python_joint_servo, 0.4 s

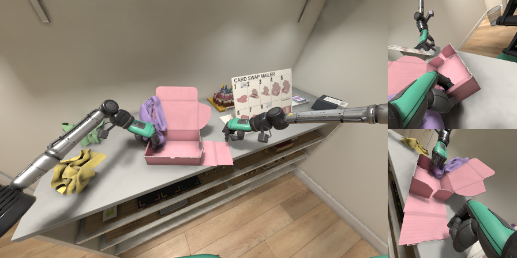R joints 124 54 -145 96 -12 19 101, 554 -213 57, 13 17 -98, 58 78 21, 0, tips 21 44 80, 17 48 124, 6 44 74, -10 40 67, -22 39 60. L joints 60 33 -46 72 91 -83 -71, 553 138 42, 2 -5 -100, 9 99 -5, 5, tips 14 -37 125, 23 -57 124, 7 -57 125, -10 -43 56, -22 -41 51. Torso joints 230. Base. Head -6 33. Camera 150 -9 488, 75 -8 -66, -10 -99 1
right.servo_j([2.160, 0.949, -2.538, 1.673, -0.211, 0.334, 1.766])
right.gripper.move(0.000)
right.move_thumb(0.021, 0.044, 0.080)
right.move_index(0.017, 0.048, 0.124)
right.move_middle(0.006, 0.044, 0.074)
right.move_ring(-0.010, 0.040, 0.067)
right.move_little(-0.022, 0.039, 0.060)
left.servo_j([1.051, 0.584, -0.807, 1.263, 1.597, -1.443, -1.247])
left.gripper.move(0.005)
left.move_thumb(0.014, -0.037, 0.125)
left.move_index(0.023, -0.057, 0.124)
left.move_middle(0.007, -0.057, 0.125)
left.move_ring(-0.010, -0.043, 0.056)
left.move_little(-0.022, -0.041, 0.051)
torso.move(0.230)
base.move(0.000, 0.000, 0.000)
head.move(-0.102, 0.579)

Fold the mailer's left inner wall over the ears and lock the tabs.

right.servo_j([2.158, 0.947, -2.535, 1.670, -0.210, 0.336, 1.766])
right.move_thumb(0.021, 0.044, 0.081)
right.move_index(0.017, 0.047, 0.125)
right.move_ring(-0.010, 0.040, 0.066)
right.move_little(-0.022, 0.039, 0.059)
left.servo_j([1.051, 0.580, -0.808, 1.251, 1.599, -1.444, -1.252])
left.gripper.move(0.043)
left.move_thumb(0.015, -0.018, 0.124)
left.move_index(0.024, -0.075, 0.125)
left.move_middle(0.006, -0.075, 0.125)
left.move_ring(-0.010, -0.041, 0.064)
left.move_little(-0.021, -0.039, 0.057)
head.move(-0.099, 0.579)
